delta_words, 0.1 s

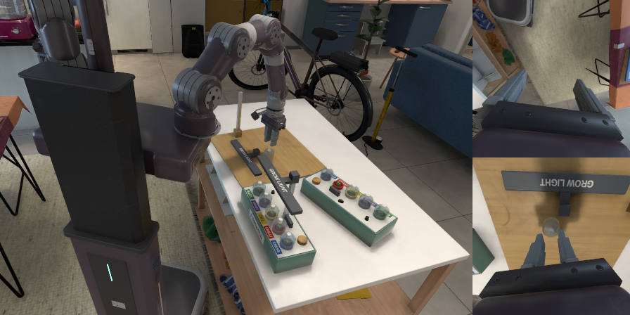R 187 710 1120, 0 100 -1, -58 1 81, 28. L -656 508 1198, 0 100 0, -98 0 22, 94. Base. Camera 803, 4 58 81, 100 -6 0

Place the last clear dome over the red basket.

R down 2 tipaway 0 L right 0 tipaway 0 B500500500
